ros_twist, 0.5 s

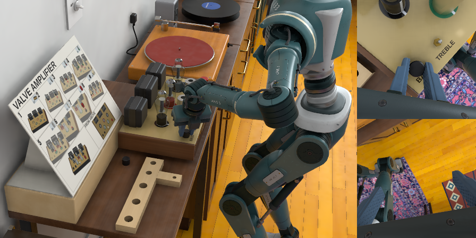R 243 -409 1073, 0 0 -100, 0 -100 0, 110. L 285 345 852, 25 -28 -93, -76 -65 0, 23. Base. Camera -240 1680 1848, 32 -77 -55, -91 -41 4

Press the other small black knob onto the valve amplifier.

right_twist: {linear: {x: 0.000, y: 0.000, z: 0.000}, angular: {x: 0.00, y: 0.00, z: 0.00}}
right_gripper: {position: 0.110}
left_twist: {linear: {x: 0.000, y: 0.000, z: 0.007}, angular: {x: 0.00, y: -0.01, z: 0.00}}
left_gripper: {position: 0.040}
cmd_vel: {linear: {x: 0.000, y: 0.000}, angular: {z: 0.000}}
